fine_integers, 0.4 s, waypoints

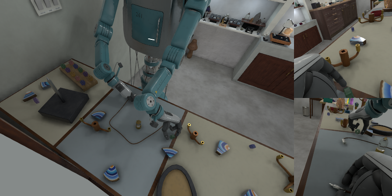R 427 106 816, -45 23 -87, 45 90 0, 6, tips 18 32 106, 18 63 107, 6 44 74. L 538 399 839, 29 37 -88, 77 -63 -1, 20, tips 15 -22 124, 15 -71 125, 6 -44 75. Base. Camera 832 396 1415, -57 -28 -77, -50 86 6
42718,10620,81616,-5998,-25587,-1659,647,1785,3167,10571,1826,6271,10736,624,4358,7423,53794,39870,83908,-25827,-12225,-6421,1989,1515,-2243,12434,1511,-7101,12499,618,-4364,7451,0,0,0

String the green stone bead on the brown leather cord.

42661,10541,81320,-6000,-25582,-1632,294,1779,3555,10689,1885,5716,10853,620,4390,7388,53814,39886,83800,-25847,-12209,-6417,1579,1515,-2743,12434,1511,-6701,12499,613,-4364,7506,0,6,3
